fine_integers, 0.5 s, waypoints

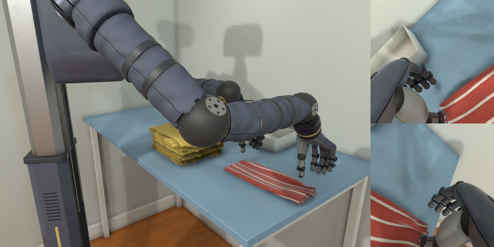R 619 -175 60, -6 -4 -100, 89 46 -7, 49, tips 15 15 124, 21 79 126, 4 79 125, -12 79 121, -28 81 109. L 519 20 60, -6 -2 -100, -90 -43 6, 48, tips 15 -15 124, 21 -78 125, 4 -78 126, -13 -79 121, -28 -81 110. Base. Camera 173 -854 442, 13 94 -30, 99 -15 -2
61921,-17500,6039,-16133,-26571,987,4931,1524,1483,12424,2111,7914,12560,398,7913,12531,-1243,7901,12138,-2756,8121,10937,51904,2017,5993,26142,-16454,-577,4843,1519,-1499,12443,2103,-7846,12527,400,-7838,12550,-1277,-7889,12149,-2759,-8082,10957,0,0,0

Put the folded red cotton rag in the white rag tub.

61636,-17968,7269,-12833,-28373,779,4618,1528,1621,12426,2111,7708,12534,366,7730,12530,-1244,7830,12137,-2740,7931,10937,51467,1867,7174,24199,-19380,-353,4637,1520,-1604,12444,2100,-7665,12529,400,-7726,12550,-1278,-7817,12148,-2763,-7935,10956,1,-1,4
